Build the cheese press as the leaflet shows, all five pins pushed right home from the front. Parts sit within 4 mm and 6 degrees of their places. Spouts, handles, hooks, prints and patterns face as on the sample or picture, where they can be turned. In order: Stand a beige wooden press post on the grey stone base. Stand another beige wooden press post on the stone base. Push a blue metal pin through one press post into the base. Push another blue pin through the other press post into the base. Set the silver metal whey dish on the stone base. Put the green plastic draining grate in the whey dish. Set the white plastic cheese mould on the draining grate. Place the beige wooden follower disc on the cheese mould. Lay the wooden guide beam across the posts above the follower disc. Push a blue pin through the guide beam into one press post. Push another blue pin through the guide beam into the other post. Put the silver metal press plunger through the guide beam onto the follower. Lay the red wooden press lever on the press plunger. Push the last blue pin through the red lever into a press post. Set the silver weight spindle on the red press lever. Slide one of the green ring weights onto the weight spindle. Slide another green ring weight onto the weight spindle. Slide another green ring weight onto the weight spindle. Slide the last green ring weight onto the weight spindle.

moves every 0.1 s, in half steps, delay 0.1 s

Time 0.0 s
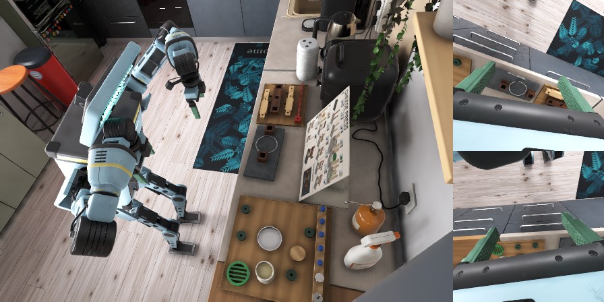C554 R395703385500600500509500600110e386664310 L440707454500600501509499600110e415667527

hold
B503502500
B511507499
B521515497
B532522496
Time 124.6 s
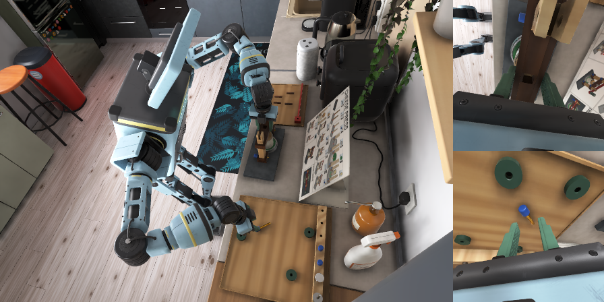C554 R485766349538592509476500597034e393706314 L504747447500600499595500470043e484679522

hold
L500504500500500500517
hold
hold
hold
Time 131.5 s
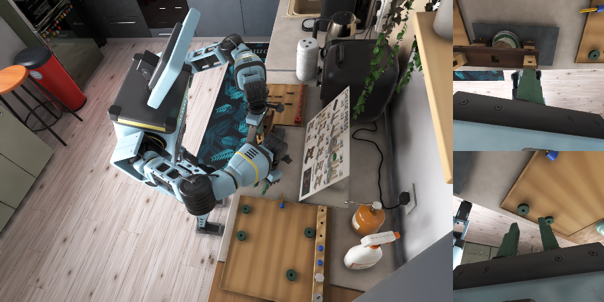C554 R491749377466591478554499416034e448686344 L498726428500600500453500412000e482680504

R513514496500560498500
R516514497500560498500
R516516497500560498500
R516516497500560498500
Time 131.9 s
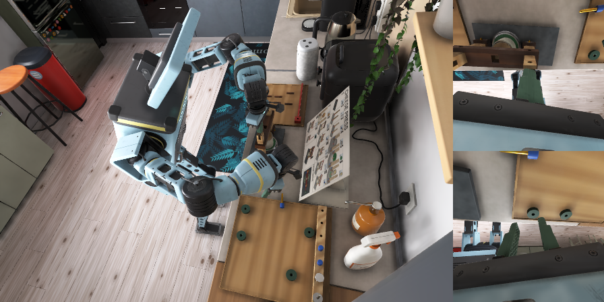C554 R495752376460591495511499401034e449689344 L498726428500600500453500412000e482679504

R518518497500560500500
R518518497502560500500
R520518497500560498500
R520518497500560498500e490506488
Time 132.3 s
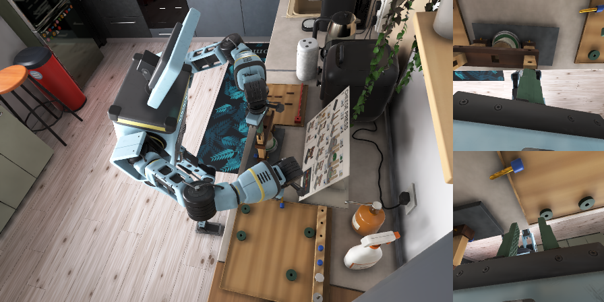C554 R498756376461591514466500406034e448692342 L498726428500600500453500412000e482679504

R520518497500560498500e490504488
R521518494500560498500e485506484
R521518494500562498500
R521518494500560500500
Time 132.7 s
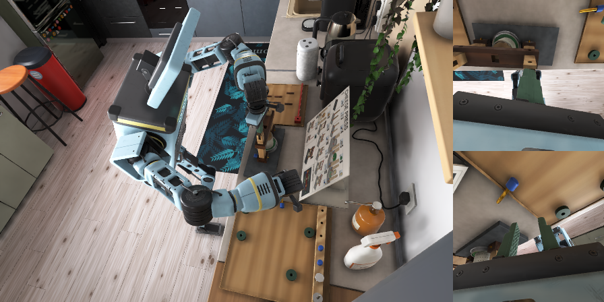C554 R503760375472592528429500430034e446694339 L498726428500600500453500412000e482679504

R521518494500560500500
R523518494500560498500
R523518492500560498500
R521518492500560498500
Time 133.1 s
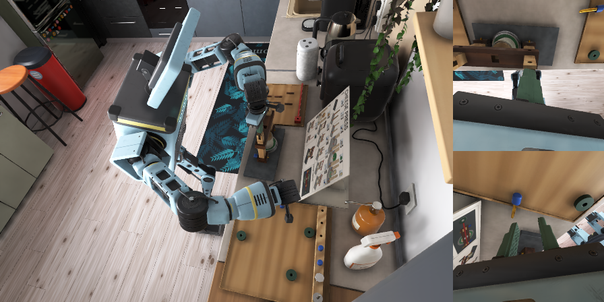C554 R508763374487592538405500469034e442696335 L498726428500600500453500412000e482679504

R521516492500558498500e481498485
R521514492500552500500e487490492
R515510493500538500500e493494495
R510506498500524500500
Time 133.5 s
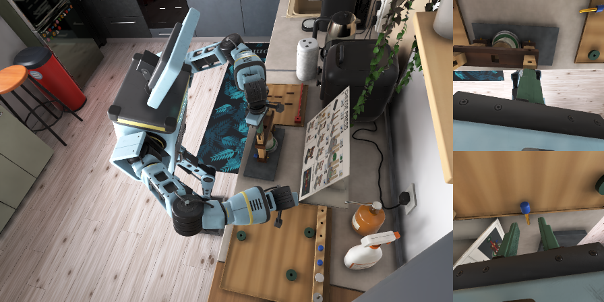C554 R512767372503592540400500509034e438695332 L498726428500600500453500412000e482679504

hold
hold
R500500498500500498500
hold
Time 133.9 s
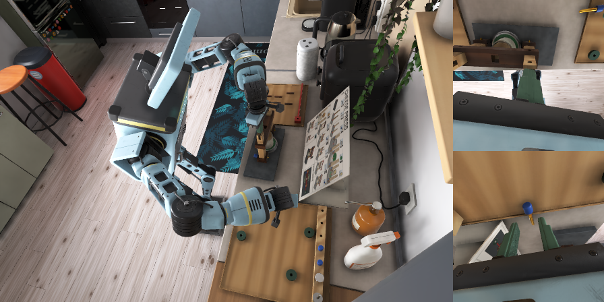C554 R513767372506592539401500516034e438695332 L498726428500600500453500412000e482679504

R500500500500500500500
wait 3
L500500498
hold
hold
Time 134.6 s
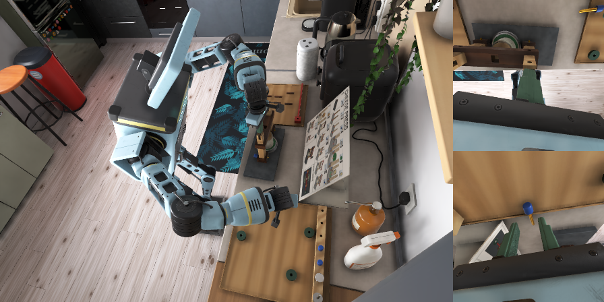C554 R513767372507592539401500516034e438695332 L498726428500600500453500412000e482679504

hold
R497514496
R495528495500498500500
R495536493
R497536494500498500500
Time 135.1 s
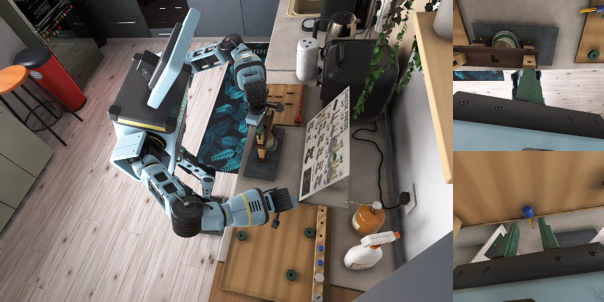C554 R513770371506592539401500516034e438697331 L498726428500600500453500412000e482679504

R497534496
R498526500
R500514500
R500504500
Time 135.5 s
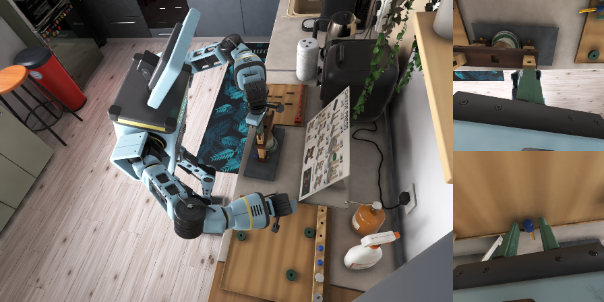C554 R512777371506592539401500515034e438700332 L498726428500600500453500412000e482679504

hold
R500498500500500500466
R500500500
R500500500
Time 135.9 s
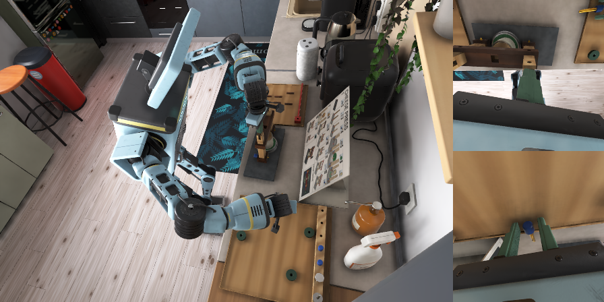C554 R512778371506592539401500515024e438700332 L498726428500600500453500412000e482679504

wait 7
R500502498
hold
hold
R500486500
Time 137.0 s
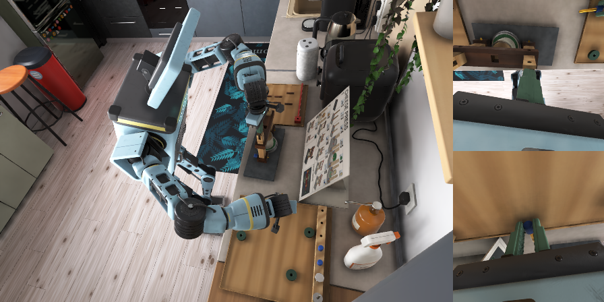C554 R512778371506592540401500515016e438700332 L498726428500600500453500412000e482679504

R500466500
R500442500
R498432500500498500500
R494432503498488498500
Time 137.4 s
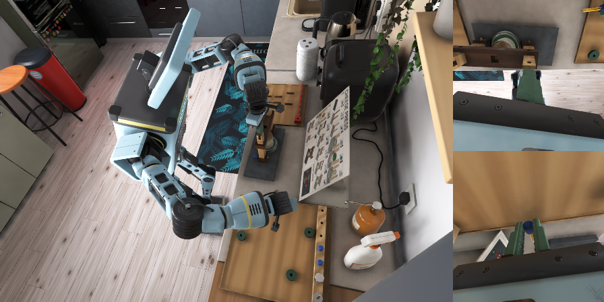C554 R512771370506592539401500515016e437697331 L498726428500600500453500412000e482679504

R489440506496474499500
R481458507495458497500
R473476509493446495500e503484506
R469484507491440493500
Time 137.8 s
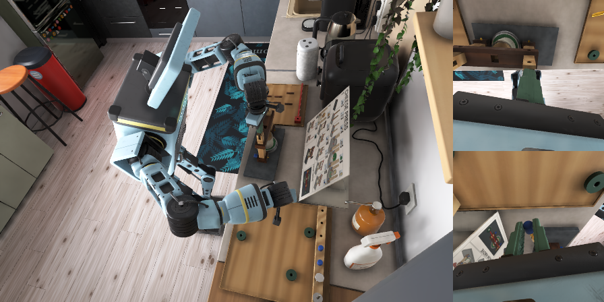C554 R509759371501593537400502497016e436693331 L498726428500600500453500412000e482679504

R469484507491440493500
R471484507493440495500
R473484507493440495500
R473486507491440493500
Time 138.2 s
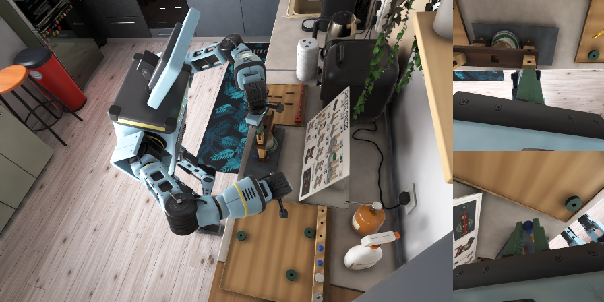C554 R503755373491595529412506453016e436690332 L498726428500600500453500412000e482679504

R471486507491440493500
R471486507493442495500
R473486507493440495500e496482503
R473486509495440495500
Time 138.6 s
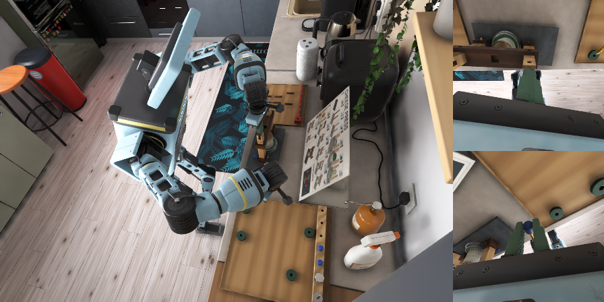C554 R497752374485597518441505419016e435688332 L498726428500600500453500412000e482679504

R473486511495440497500
R473488511495440497500
R474488513495440497500
R474488514495440497500
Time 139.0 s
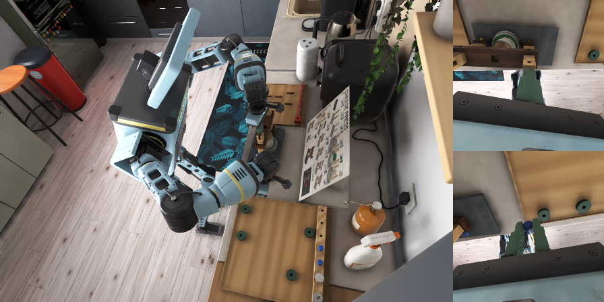C554 R491749376483598506483503401016e435686332 L498726428500600500453500412000e482679504

R474488514496440499500
R476490516496440499500e496486503
R477490518498440500500
R475490518498440500500
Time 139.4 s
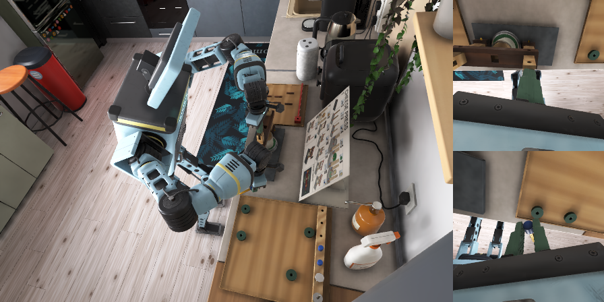C554 R485747379485599495528500404016e434684332 L498726428500600500453500412000e482679504

R475492520498440500500
R475492520498440502500
R475492522498440502500
R476492524498440502500e503488508
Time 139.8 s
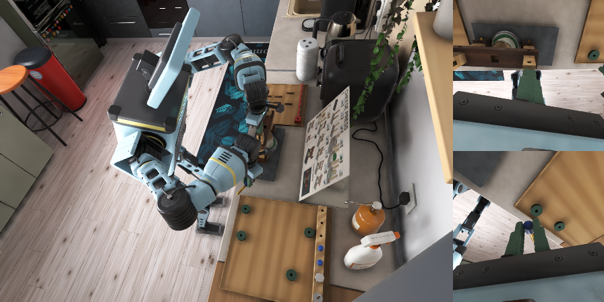C554 R480745383489599488568498427016e434683333 L498726428500600500453500412000e482679504

R476492524498440502500
R478492524496440503500
R478494526496440503500
R481494532496440501500
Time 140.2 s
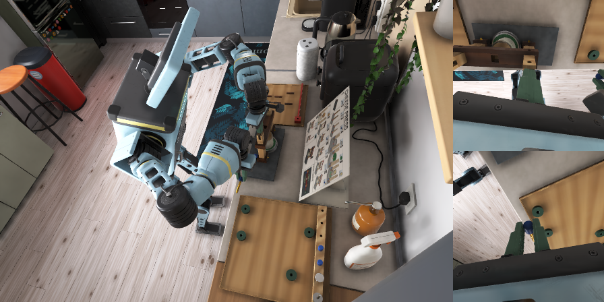C554 R474743388494598482593499464016e435681334 L498726428500600500453500412000e481679504

R484494535496440501500e513484518
R487496541494440499500
R490496546493440497500
R493500554491440495500
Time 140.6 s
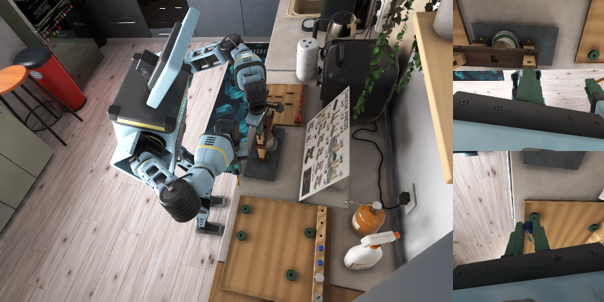C554 R471742395504597477600498509016e438678337 L498726428500600500453500412000e481679504

R497500557491440495500
R500500563491442493500
R501502567490440491500e535480553
R504504570488442490500
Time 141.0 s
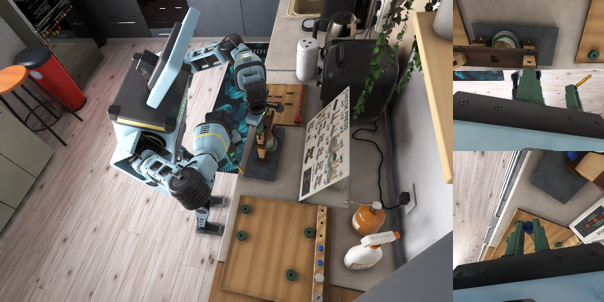C554 R470742408519595476586496552016e445676346 L498726428500600500453500412000e481679504

R504504574488442490500
R505502576488442490500
R505506576488442492500
R512510573490452491500
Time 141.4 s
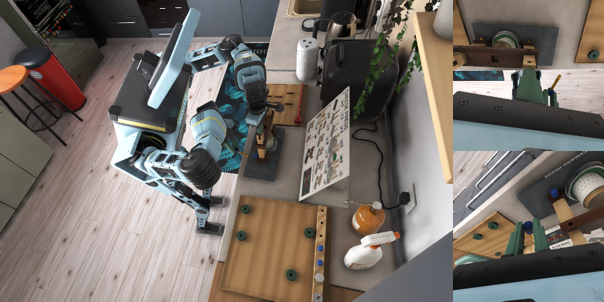C554 R470743423536591479555497584016e454673360 L498726428500600500453500412000e482679504

R521514567495466493500e526500560
R523516551497482496500
R520514533
R513512516500498500500
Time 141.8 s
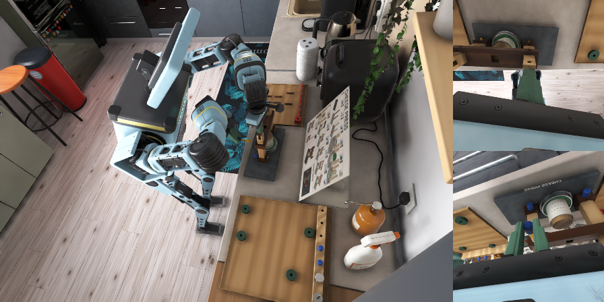C554 R474746437545588486531500595016e460673372 L498726428500600500453500412000e481679504

hold
hold
hold
R501500492 L500508500
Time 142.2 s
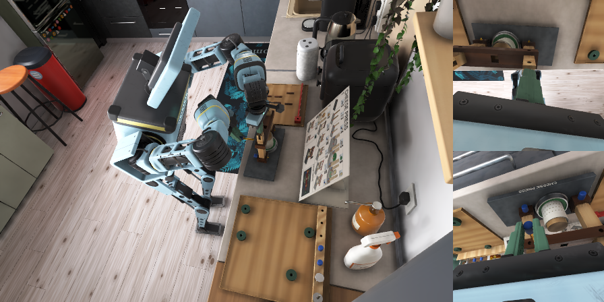C554 R475747439545588486530500596016e461674374 L498726428500600500453500412000e482679504

R505500483502500502500 L500516498
R509500480503498504500 L500518498
R511500482 L500516498
R512500488 L500516500
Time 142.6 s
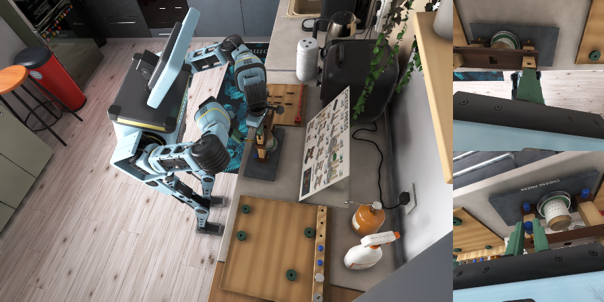C554 R476747437544589487529499596016e460675370 L498729428500600500453500412000e482681504

R513500494 L500516502
R515500495 L500518500500498502500
R515500495
hold
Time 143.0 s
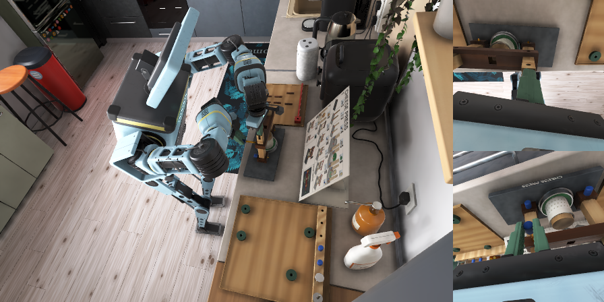C554 R478747435543589488529499596016e459675368 L498729428501600499454500411000e482681504

hold
hold
R519498495
R529498491
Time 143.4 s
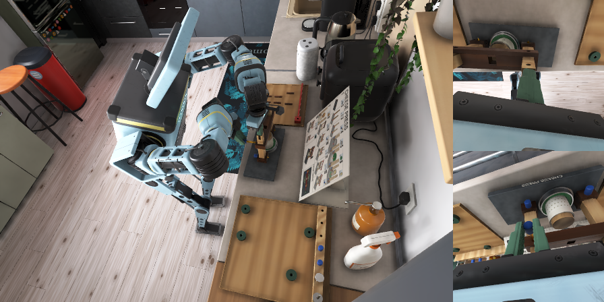C554 R479747435543589488529499596016e459676368 L498729427500600499454500411000e482681504

R535500488
R536500488
R536500488
R535500488
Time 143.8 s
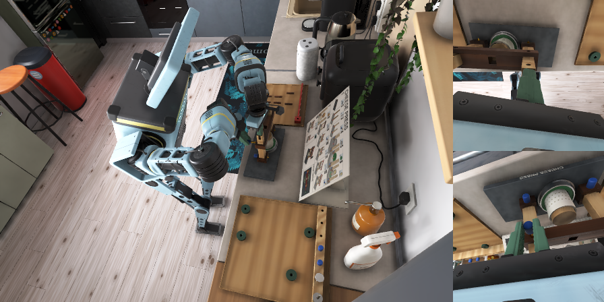C554 R484747433543590488528499596016e459677366 L498729427500600500454500411000e482681504

R531500489
R527500489
R525500492
R523500492
